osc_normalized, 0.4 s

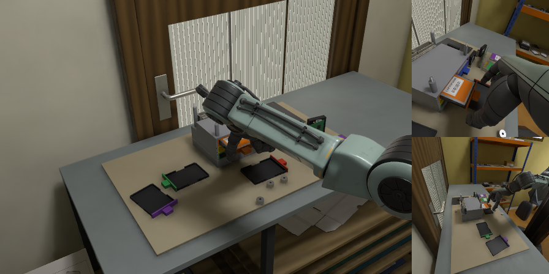R 648 180 98, 33 8 -94, 23 -97 0, 54, tips 19 6 148, 19 106 150, 8 52 90, -13 48 79. Base. Camera -113 491 654, 82 -22 -53, -29 -95 -6

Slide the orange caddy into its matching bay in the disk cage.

[0.005, 0.000, 0.001, 0.000, 0.000, 0.000, 0.44, -0.002, 0.089, 0.000, -0.001, -0.085, 0.000, 0.000, 0.000, 0.000, 0.000, 0.000, 0.000, 0.000, 0.000, 0.000]
